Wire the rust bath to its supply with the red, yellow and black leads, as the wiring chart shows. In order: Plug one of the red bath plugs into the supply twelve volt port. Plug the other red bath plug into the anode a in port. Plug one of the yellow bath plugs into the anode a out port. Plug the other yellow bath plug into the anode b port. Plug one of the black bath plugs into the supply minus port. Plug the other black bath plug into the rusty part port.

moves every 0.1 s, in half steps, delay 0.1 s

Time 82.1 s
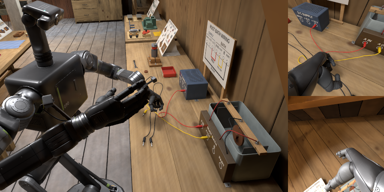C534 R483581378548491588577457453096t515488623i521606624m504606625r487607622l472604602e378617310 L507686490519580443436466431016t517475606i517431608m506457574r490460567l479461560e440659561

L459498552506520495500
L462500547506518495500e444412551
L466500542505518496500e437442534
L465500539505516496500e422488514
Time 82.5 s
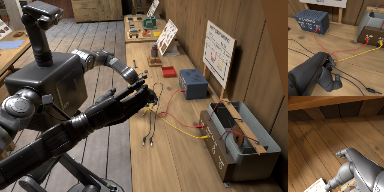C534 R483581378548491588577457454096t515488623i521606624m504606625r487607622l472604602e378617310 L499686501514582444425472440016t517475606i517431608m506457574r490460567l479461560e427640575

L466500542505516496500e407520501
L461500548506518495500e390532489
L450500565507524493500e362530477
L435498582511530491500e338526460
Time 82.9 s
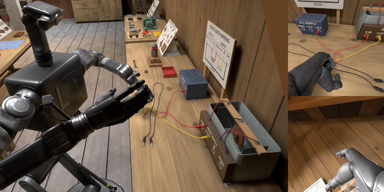C534 R483581379548491587577457453096t515488623i521606624m504606625r487607622l472604602e378617310 L491686510510583446417476449016t517475606i517431608m506457574r490460567l479461560e409641576

L427498593512532489500e338520442
L427498590512534489500e359516433
L428500589512534489500e386514430
L431498588512534489500e411522428
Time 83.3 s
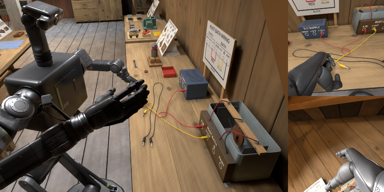C534 R482580379548491588577457454096t515488623i521606624m504606625r487607622l472604602e378617310 L475686528504587451407486467016t517475606i517431608m506457574r490460567l479461560e377646566

L430500590512534489500e431534425
L430498585511536491500e456544430
L431500584511536491500e479552439
L440506568511532491500e501556450
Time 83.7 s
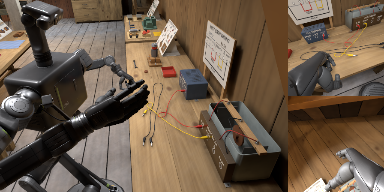C534 R482581378548491587577457453096t515488623i521606624m504606625r487607622l472604602e378617310 L461686547500590457401495489016t517475606i517431608m506457574r490460567l479461560e363652551

L461524538509526494500e511556456
L484534506507520497500e516546467
L499526494506512499500e513526482
hold
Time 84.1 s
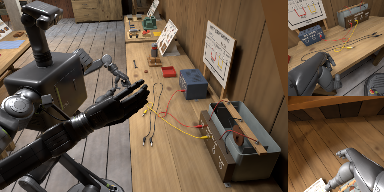C534 R482581378548491587577457453096t515488623i521606624m504606625r487607622l472604602e378617310 L453690553498593462400500505016t517475606i517431608m506457574r490460567l479461560e364663542

hold
hold
hold
hold
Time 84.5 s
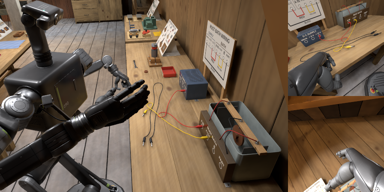C534 R482581378548491587577457453096t515488623i521606624m504606625r487607622l472604602e378617310 L453691553498593463400500506016t517475606i517431608m506457574r490460567l479461560e364664541

L504500498
hold
hold
hold
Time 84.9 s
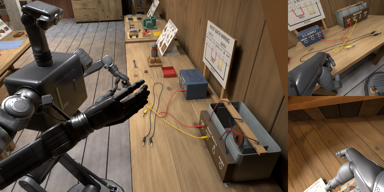C534 R482581378548491587577457453096t515488623i521606624m504606625r487607622l472604602e378617310 L454691553498593463400500506016t517475606i517431608m506457574r490460567l479461560e364664541

B500500498
B502501488
B504503472
B507506454
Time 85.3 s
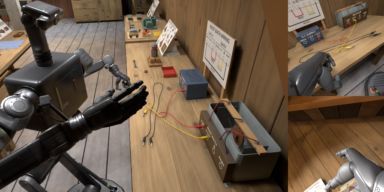C534 R481581377549491586576457452096t515488623i521606624m504606625r487607622l472604602e377617310 L456691552497593463400500508016t517475606i517431608m506457574r490460567l479461560e366664541

B509507441
B511508433
B511508432
B510507434
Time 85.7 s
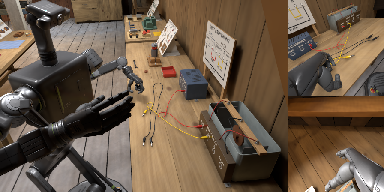C534 R473581365563491577567457439096t515488623i521606624m504606625r487607622l472604602e360617316 L478691542491593464403500525016t517475606i517431608m506457574r490460567l479461560e385664546

B508506443
B506505456
B504503473
hold
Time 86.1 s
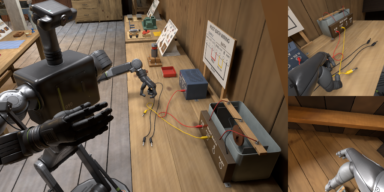C534 R464581356574491566557457430096t515488623i521606624m504606625r487607622l472604602e343617326 L495691530485593466408500539016t517475606i517431608m506457574r490460567l479461560e406664549

hold
hold
hold
hold
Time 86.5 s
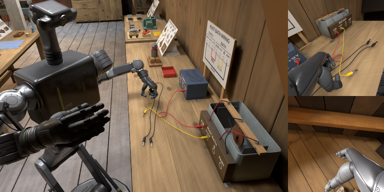C534 R463581355575491566556457430096t515488623i521606624m504606625r487607622l472604602e341617327 L496691529485593466408500540016t517475606i517431608m506457574r490460567l479461560e408664548

hold
L495520489500498500500
L489542478
L483558469500496500500
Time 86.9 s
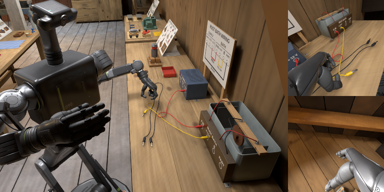C534 R463581355575491566557457430096t515488623i521606624m504606625r487607622l472604602e341617327 L495694528485593466408500539016t517475606i517431608m506457574r490460567l479461560e407664548

L481562467499496502500
L483556471
L491546479500498500500
L495536487
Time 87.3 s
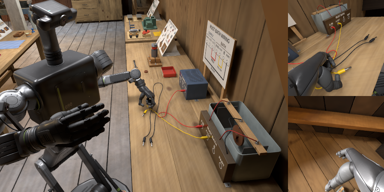C534 R463581355575491566557457430096t515488623i521606624m504606625r487607622l472604602e341617327 L492705522486593465407500538016t517475606i517431608m506457574r490460567l479461560e402668540

L495530489
L497526490
L499522492
L501514496
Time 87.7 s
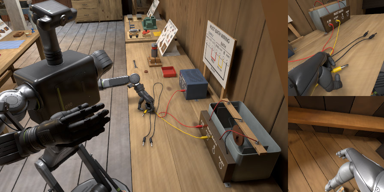C534 R463581355575491566557457430096t515488623i521606624m504606625r487607622l472604602e341617327 L490711520486593465407500537016t517475606i517431608m506457574r490460567l479461560e400670536

hold
hold
Lt500495500i500505500
L502502501
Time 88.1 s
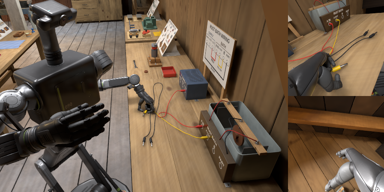C534 R463581355575491566557457430096t515488623i521606624m504606625r487607622l472604602e341617327 L490712520486593466407500537016t517475606i517432607m506457574r490460567l479461560e400670536

hold
Li501505500
hold
L502502501t500498500i501505500
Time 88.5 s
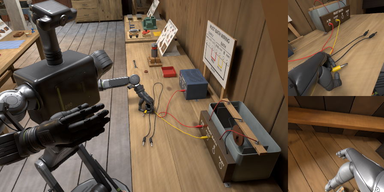C534 R463581355575491566557457430096t515488623i521606624m504606625r487607622l472604602e341617327 L491712520486593466407500537009t517470606i518437608m506457574r490460567l479461560e400670536

Lt500497501i500505500
Li500505500
Lt500497500i500505500
Lt500497500i500501500
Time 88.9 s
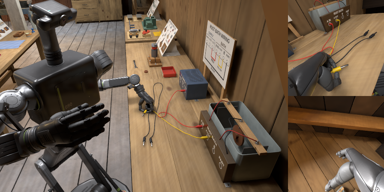C534 R463581355575491566557457430096t515488623i521606624m504606625r487607622l472604602e341617327 L491712520487593465407500537004t518468607i518441608m506457574r490460567l479461560e400670536

Lt500494497i501507496m500500499r500500498l500500499
Lt502487493i503514492m500500497r500500497l500500497
Lt502482489i504519488r500500497l501500497
Lm500500497r500500497
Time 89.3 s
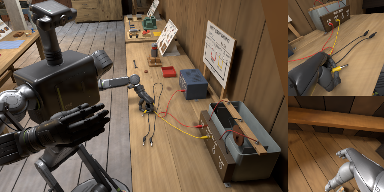C534 R463581355575491566557457430096t515488623i521606624m504606625r487607622l472604602e341617327 L491712520487593465407500537001t518465605i518442607m506457572r490460564l479461558e400670536

Lm500500497r500500497l501499497
Lm500500497r500500497
L501492498499498502500t502483490i504518489m500500497r500500497l500500498
L505468493498492503500m500500497r500500497l500500498
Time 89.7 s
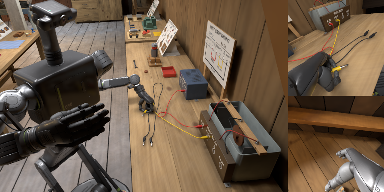C534 R463581355575491566557457430096t515488623i521606624m504606625r487607622l472604602e341617327 L491712520487593465407500537000t518465605i519442607m507457569r490460561l479460555e400670536

L510444485497486505500m500500497l500500498
L516430477497480505500t501488493i503514492m500500497r500499497l500499498
L521436466495476507500t501492496i502510495m500500497l500499498e510508497
L525458454494470508500t501491495i502511494m500499498e514522483
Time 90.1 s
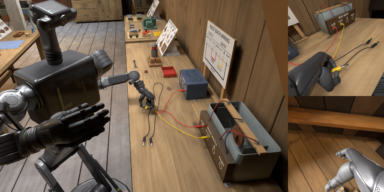C534 R463581355575491566557457430096t515488623i521606624m504606625r487607622l472604602e341617327 L493701516488592462404498527000t518465605i518443608m507457565r490460558l479460552e400669537

L530480443494466508500t501488494i502513493r500499499l500499499e518524478
L535494436493464510500t501486493i503515492m500499499e519516491
L537496433493464510500t502484492i502516490r499498499e525510503
L538498429493462510500t503486492i498514491l500499500e533512506
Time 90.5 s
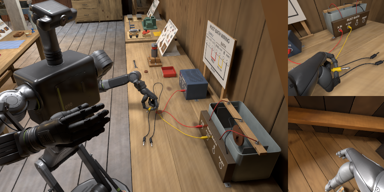C534 R463581355575491566557457430096t515488623i521606624m504606625r487607622l472604602e341617327 L499697504492589456400492504001t516465606i522444608m507455563r490459557l478459551e404673534

L537500430493462510500t504484491i501515490e540518502
L538500429493462510500t504482489i503517489e549524496
L537500430493462510500t504481489e559530490
L538498429493462510500e562540468
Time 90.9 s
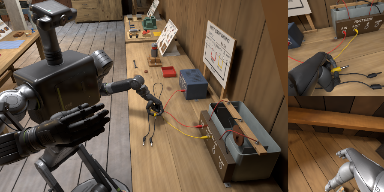C534 R463581355575491566557457430096t515488623i521606624m504606625r487607622l472604602e341617327 L506697490498587450404485478001t517465606i520443608m507455563r490458556l478458551e412677534

L538500429493462510500e566548448
L538498429493462510500e571544445
L535500429493462510500e573538444
L537498430493460510500e578530445
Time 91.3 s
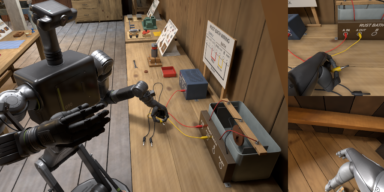C534 R463581355575491566557457430096t515488623i521606624m504606625r487607622l472604602e341617327 L514697475506584447414477455001t517465606i519443608m507455563r490458556l478458551e425686526

L538500429493462510500e578526437
L538500429495462511500e581518440
L536500428495462511500t504482489e583510444
L535500429493462510500t503486492i502514492r500499499e578506437
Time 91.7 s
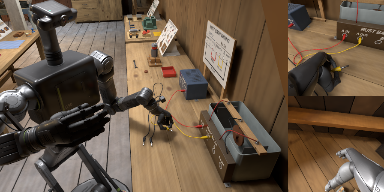C534 R463581355575491566556457430096t515488623i521606624m504606625r487607622l472604602e341617327 L521697461515583446431470434001t517465606i519443608m507455563r490458556l478458551e441691514

L537500430493464510500t503484491i502515491e574502432
L535500429493464510500t503487493i502512493e574496432
L538498429493462510500t502491496i500508496m500499499l500500499e578486437
L535500429493462510500e572482436
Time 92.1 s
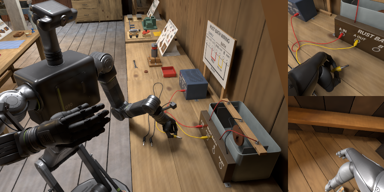C534 R463581355575491566557457430096t515488623i521606624m504606625r487607622l472604602e341617327 L528697446524581447453462420001t518466606i518443608m507455563r490457556l478458551e457691501

L537498430493462510500t502489495i502510495e555480421
L537498430493462510500t502491496i502509495m500500501l501500500e538480407
L537498430492464511500e528476400
L536500435493464510500e525474408
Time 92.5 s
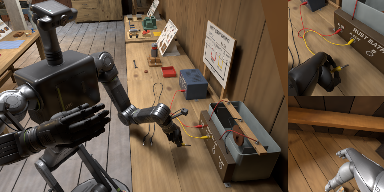C534 R463581355575491566556457430096t515488623i521606624m504606625r487607622l472604602e341617327 L536697432532581451478456413002t518466606i519443609m507454562r490457555l478458550e469688485

L541502448494466508500t501491496e525470422
L553508466493468507500i502510494e530468440
L562512485493472507500
L560514498495478507500t502488494i502512493
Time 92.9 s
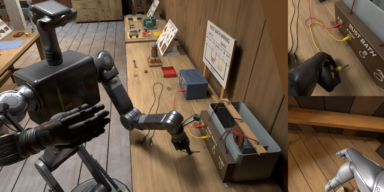C534 R463581354575491566557457429096t515488623i521606624m504606625r487607622l472604602e341617327 L546698422538581456502452413002t518466606i520443609m507454563r490457555l478458550e474682468

L547510503498484503500t502486493i502514492
L525504506t502485492i500516490
hold
Lt502489495i502511494m500500499
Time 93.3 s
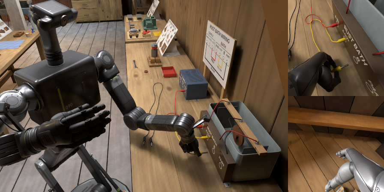C534 R463581355575491566557457430096t515488623i521606624m504606625r487607622l472604602e341617327 L554700422540582459511451414002t518466606i519443608m507454563r490457555l478458550e479677464

Lt502491496i501509495
hold
Lt501491496
L500500503
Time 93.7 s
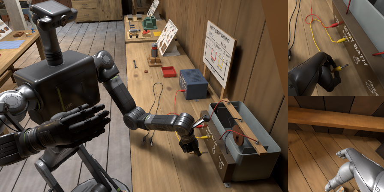C534 R463581355575491566557457430096t515488623i521606624m504606625r487607622l472604602e341617327 L553700422541581458511450414002t519466606i518443609m507454562r490457555l478458550e479677464

L499500504
hold
hold
hold
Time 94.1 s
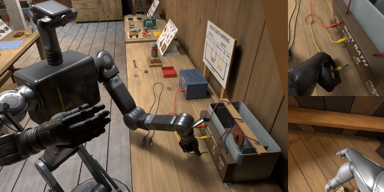C534 R463581355575491566557457430096t515488623i521606624m504606625r487607622l472604602e341617327 L553700423541581458511450414002t519466606i518443609m507454562r490457555l478458550e479677465

L511498505
L520496509498500499500
L526496511
L525498510498502499500
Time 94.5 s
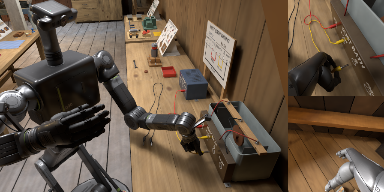C534 R463581355575491566557457430096t515488623i521606624m504606625r487607622l472604602e341617327 L556700423541581458511450414002t519466606i518443609m507454562r490457555l478458550e480677465

L523498509
L520496507
L518498503
L515498503
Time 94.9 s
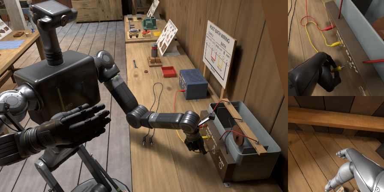C534 R463581355575491566557457430096t515488623i521606624m504606625r487607622l472604602e341617327 L560700424541581457510450414002t519466606i518443609m507454562r490457555l478458550e483675465

L510498502
L505498503
hold
hold
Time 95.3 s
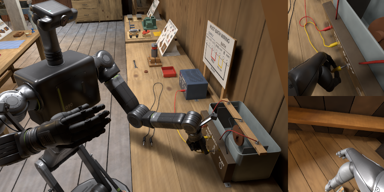C534 R463581355575491566557457430096t515488623i521606624m504606625r487607622l472604602e341617327 L562700425541581457510450414002t519466606i518443609m507454562r490457555l478458550e484674465

hold
L504498501500498500500
L509498501
L512496501500496500500
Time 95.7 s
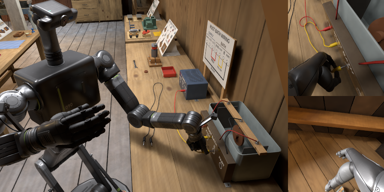C534 R463581355575491566557457430096t515488623i521606624m504606625r487607622l472604602e341617327 L563700424541581458510450414002t519466606i518443609m507454562r490457555l478458550e484674465

L512496501
L513496502t501490495i502511493m500500501
L518498503t502488494i503513492
L519498504t502486493i503515490
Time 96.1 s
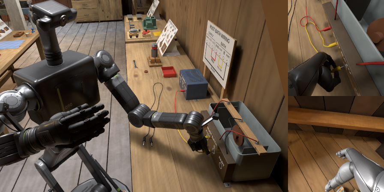C534 R463581355575491566557457430096t515488623i521606624m504606625r487607622l472604602e341617327 L564700424542581458512450414002t518465605i518443608m507454562r490457555l478458550e486672464

L519498504t502484492i504516489
L518496503t503483491i504518488
L518496503t503482490i504519487
L520498502
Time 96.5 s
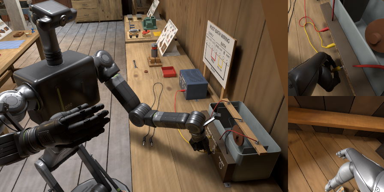C534 R463581355575491566556457430096t515488623i521606624m504606625r487607622l472604602e341617327 L566700425541581459512450414001t517465605i518443608m507454563r490457555l478458550e487671464

L525498503
L527496504
L525496503
hold
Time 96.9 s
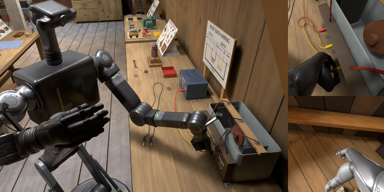C534 R463581355575491566557457430096t515488623i521606624m504606625r487607622l472604602e341617327 L568700425542581459512450414001t517465605i518443608m507454563r490457555l478458550e488670463

L513496502
hold
hold
hold
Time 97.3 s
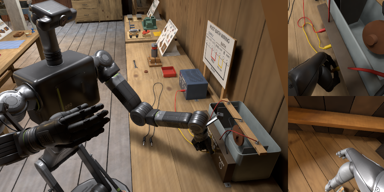C534 R463581355575491566556457430096t515488623i521606624m504606625r487607622l472604602e341617327 L569700425542581459512450414001t516465605i518443608m507454563r490457555l478458550e489670463

L506498502500500497500
L500498503499502494500
L498498503500504493500
L495500504501504496500
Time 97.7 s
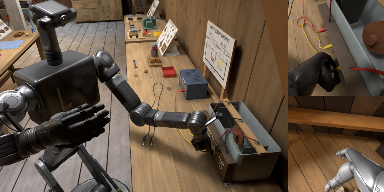C534 R463581355575491566557457430096t515488623i521606624m504606625r487607622l472604602e341617327 L568700425543580458510449414001t517465606i518443608m507454563r490457555l478458550e488671464

hold
Lt502484491i504517490
Lt501488494i503513493m500500499
hold
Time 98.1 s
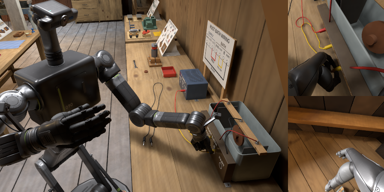C534 R463581355575491566557457430096t515488623i521606624m504606625r487607622l472604602e341617327 L568700425544579458509450414001t518465606i518443608m507454563r490457555l478458550e487672465

Lt501486492i503514491
Lt500493497i501508496
L500498503t500500499i500501500m500500501
Lt500501500i500499500
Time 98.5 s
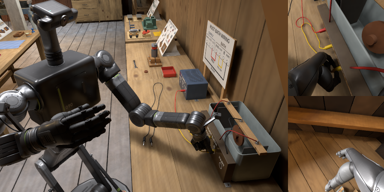C534 R463581355575491566557457430096t515488623i521606624m504606625r487607622l472604602e341617327 L568700425544580458509450414002t518466606i518443609m507454562r490457555l478458550e487672465

Lt500502500i500499500
Lt500502500i500499499
L500500503t500503501i500498499
Lt500508501i499490499m500501504r500502504l501502502
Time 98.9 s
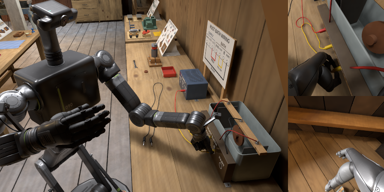C534 R463581355575491566557457430096t515488623i521606624m504606625r487607622l472604602e341617327 L568700425544580458509450414006t518468606i518441609m507454563r490457555l478458550e487672465

Lt500508501i499490499m500502507r500501503l501502505
Lt499504500i499493500m500502507r500502507
L499494502t499500499m500501507r500501504l500500504
L492478501l500501504
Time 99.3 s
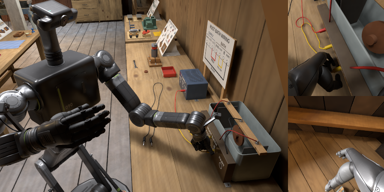C534 R463581355575491566557457430096t515488623i521606624m504606625r487607622l472604602e341617327 L568700425544579458509450414017t517475607i517431608m507457570r490459561l479460555e487672465

L483458500501502498500i500501500r500500502l500501504
L468452500501506498500m500500501r500500502e495508507
L457458499502512497500r500500502e488516514
L439468496503522495500m500500501r500500502e473528520
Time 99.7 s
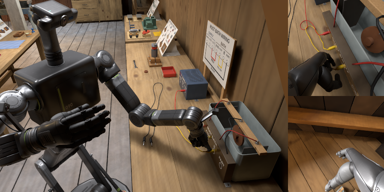C534 R463581355575491566557457430096t515488623i521606624m504606625r487607622l472604602e341617327 L564693425543579457506450413015t517474606i517432608m507457573r490459564l478461559e486672465

L424474493505530493500e463536525
L419482490506536492500r500500502e461536531
L429486489507538490500
L444490490507538490500
